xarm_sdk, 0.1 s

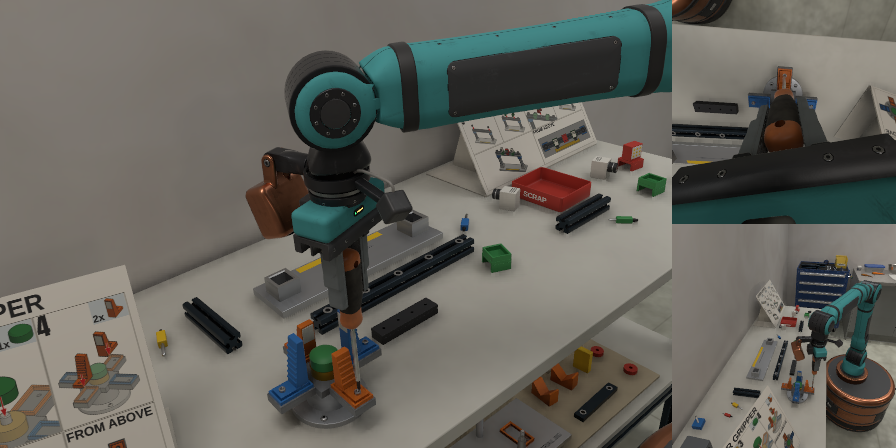R 379 622 221, 0 0 -100, -32 95 0, 31. Camera -116 944 620, 75 -47 -47, -57 -81 -9
arm.set_servo_cartesian([379.2, 621.7, 221.2, -179.8, -0.3, -161.1])
arm.set_gripper_position(243)

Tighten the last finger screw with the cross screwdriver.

arm.set_servo_cartesian([379.5, 621.5, 221.8, -180.2, 0.3, -123.6])
arm.set_gripper_position(169)
